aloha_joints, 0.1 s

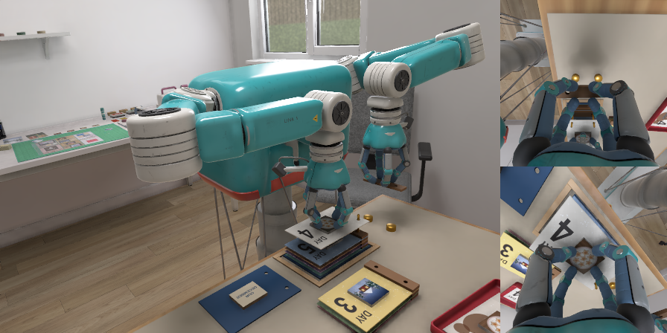R joints 84 57 -70 127 94 -89 -3, 351 -167 945, 1 0 -100, -1 100 0, 34, tips 0 -23 122, 25 0 122, 0 24 122, -24 0 122. L joints 104 32 -80 108 -77 82 142, 350 14 973, 1 0 -100, 70 71 1, 25, tips 0 19 122, 20 0 123, 0 -19 123, -18 0 122. Torso joints 403. Base. Camera 780 -653 1308, -76 55 -36, 61 79 -8
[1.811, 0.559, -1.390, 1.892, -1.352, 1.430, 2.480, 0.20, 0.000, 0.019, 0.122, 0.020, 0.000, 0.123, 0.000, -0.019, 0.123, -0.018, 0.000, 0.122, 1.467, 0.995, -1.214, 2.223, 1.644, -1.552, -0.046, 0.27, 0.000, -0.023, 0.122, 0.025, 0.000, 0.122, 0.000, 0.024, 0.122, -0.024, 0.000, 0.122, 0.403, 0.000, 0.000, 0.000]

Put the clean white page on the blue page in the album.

[1.812, 0.558, -1.390, 1.892, -1.352, 1.430, 2.480, 0.08, 0.000, 0.013, 0.119, 0.008, 0.000, 0.117, 0.000, -0.007, 0.117, -0.009, 0.000, 0.118, 1.454, 0.993, -1.222, 2.225, 1.626, -1.545, -0.046, 0.15, 0.000, -0.021, 0.121, 0.017, 0.000, 0.119, 0.000, 0.017, 0.120, -0.017, 0.000, 0.120, 0.403, 0.000, 0.000, -0.001]
